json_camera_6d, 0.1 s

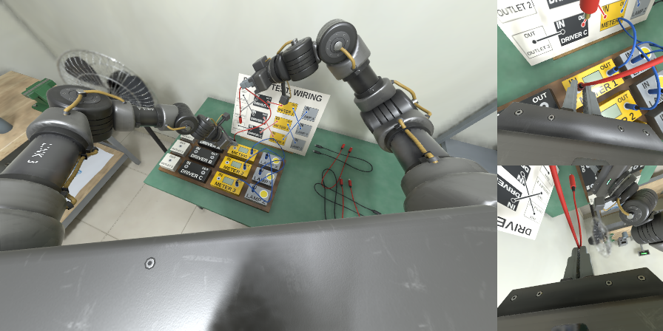R -12 -278 565, -68 -7 73, -52 75 -41, 2. L -71 -110 788, 50 14 86, 51 75 -42, 12. Base. Camera 732, 0 -49 -87
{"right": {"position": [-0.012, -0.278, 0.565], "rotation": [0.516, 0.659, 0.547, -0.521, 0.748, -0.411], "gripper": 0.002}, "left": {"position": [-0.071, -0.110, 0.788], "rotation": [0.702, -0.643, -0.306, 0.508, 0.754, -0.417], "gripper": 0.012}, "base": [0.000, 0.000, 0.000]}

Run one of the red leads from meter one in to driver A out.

{"right": {"position": [-0.012, -0.278, 0.565], "rotation": [0.516, 0.659, 0.547, -0.521, 0.748, -0.411], "gripper": 0.000}, "left": {"position": [-0.069, -0.105, 0.797], "rotation": [0.702, -0.643, -0.307, 0.507, 0.754, -0.417], "gripper": 0.000}, "base": [0.000, 0.000, 0.000]}
